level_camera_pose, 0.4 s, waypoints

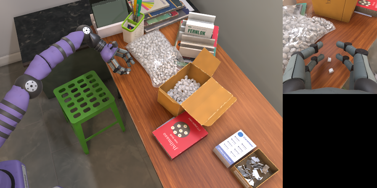R -71 861 723, 76 58 -29, -36 0 -93, 31, tips 18 -24 147, 18 23 146, -18 23 146, -18 -23 146. Camera 917, -1 83 55, 100 1 0
R482715431576558471464500407031t500500500i500500500m500500500r500500500

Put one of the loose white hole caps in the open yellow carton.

R482720431576558471464500407023t500505500i500496500m500496500r500504500
